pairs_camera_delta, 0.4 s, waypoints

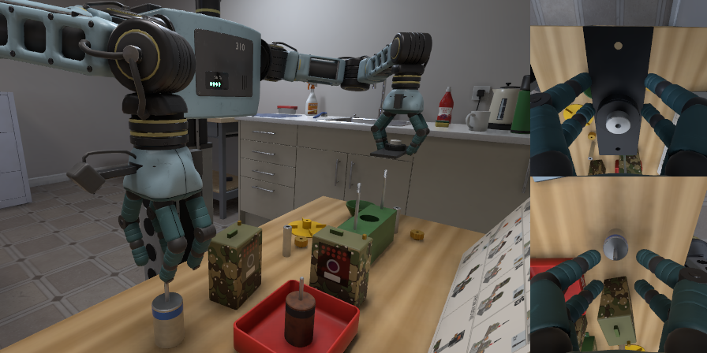R -116 95 372, -2 97 25, -78 -17 60, 34, tips 19 -25 131, 19 25 131, -19 25 131, -19 -25 131. L 318 -71 749, -2 97 25, 78 17 -60, 49, tips 18 32 131, 19 -33 131, -19 -33 131, -19 32 131. Base. Camera 298, 2 -97 -25

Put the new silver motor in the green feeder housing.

R: position x=-2 y=+55 z=+6 grip=+1 thumb thumb_x=+0 thumb_y=+0 thumb_z=+0 index index_x=+0 index_y=+0 index_z=+0 middle middle_x=+0 middle_y=+0 middle_z=+0 ring ring_x=+0 ring_y=-1 ring_z=+0 | L: position x=+0 y=+0 z=+0 grip=-15 thumb thumb_x=+0 thumb_y=-23 thumb_z=-5 index index_x=+0 index_y=+37 index_z=-13 middle middle_x=+0 middle_y=+37 middle_z=-14 ring ring_x=+0 ring_y=-36 ring_z=-13 | base forward=+0 left=+0 turn_left=+0.0
